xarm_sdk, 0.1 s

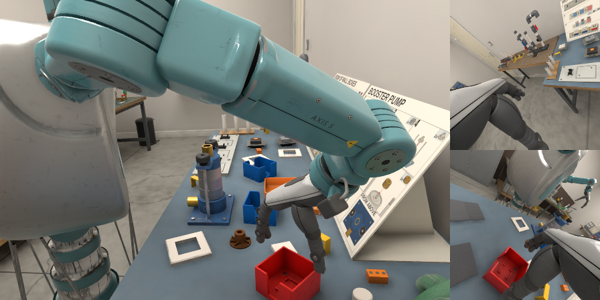R 283 -511 83, 0 1 -100, -16 99 1, 93, tips 15 -7 124, 21 101 125, 4 101 125. L 420 470 282, 0 0 -100, -96 -26 0, 96, tips 15 12 123, 21 -106 124, 4 -106 125. Base. Camera 6 -797 382, 49 81 -31, 84 -54 -7
right.set_servo_cartesian([283.4, -511.5, 83.5, 179.7, 0.2, -171.0])
right.set_gripper_position(819)
right.move_thumb(15.1, -6.9, 124.1)
right.move_index(21.2, 100.6, 125.3)
right.move_middle(4.1, 100.6, 125.3)
left.set_servo_cartesian([420.1, 469.6, 282.5, -179.9, 0.0, -74.7])
left.set_gripper_position(850)
left.move_thumb(15.1, 12.0, 123.1)
left.move_index(21.2, -105.7, 124.2)
left.move_middle(4.1, -106.2, 125.3)
base.move(0.0, 0.0, 0.0)

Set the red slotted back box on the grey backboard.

right.set_servo_cartesian([283.6, -511.5, 80.3, 179.8, 0.2, -171.1])
right.move_thumb(15.0, -7.0, 124.1)
right.move_middle(4.0, 101.3, 125.3)
left.set_servo_cartesian([420.1, 469.8, 282.4, -179.9, 0.0, -74.7])
base.move(-0.1, 0.0, 0.0)
